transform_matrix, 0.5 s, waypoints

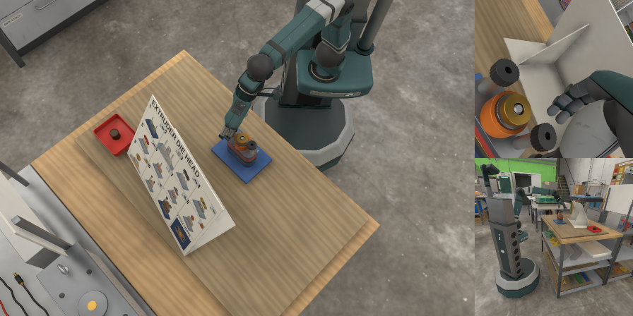R 471 -371 974, -8 -15 -98, 87 -50 1, 53, tips 15 13 124, 21 81 125, 5 80 125. Base. Camera 1072 -354 2137, -39 0 -92, -3 100 1
matrix: 0.491 0.868 -0.078 0.471 0.854 -0.497 -0.155 -0.371 -0.173 0.010 -0.985 0.974; gripper: 0.053; thumb: 0.015 0.013 0.124; index: 0.021 0.081 0.125; middle: 0.005 0.080 0.125
base: 0.000 0.000 0.000

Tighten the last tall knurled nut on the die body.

matrix: 0.413 0.905 -0.097 0.468 0.882 -0.425 -0.203 -0.367 -0.225 -0.001 -0.974 0.974; gripper: 0.037; thumb: 0.015 0.020 0.124; index: 0.021 0.071 0.125; middle: 0.005 0.071 0.125
base: 0.000 0.000 -0.001
